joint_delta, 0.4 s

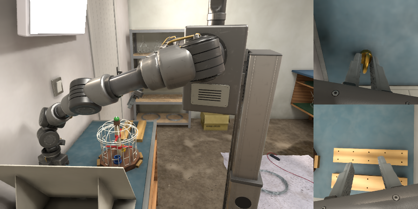R joints 91 50 -117 112 -38 -22 -67, 548 -276 1020, 42 24 -87, 49 -87 0, 44. L joints 74 8 -127 30 -53 23 38, 644 268 863, 0 0 -100, -100 -3 0, 17. Torso joints 898. Base. Camera 22 800 1451, 29 -90 -34, -95 -30 -1

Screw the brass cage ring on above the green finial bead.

L509509512524493485503483 B500500500
